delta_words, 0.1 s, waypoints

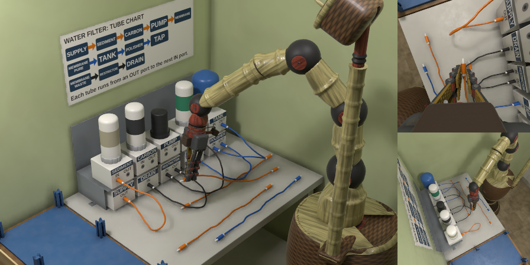R -34 1250 1850, -14 98 -10, -54 0 84, 12. Camera 1418, 0 50 87, 100 0 0

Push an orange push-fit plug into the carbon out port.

R left 29 up 10 away 28 cw 17 close 12
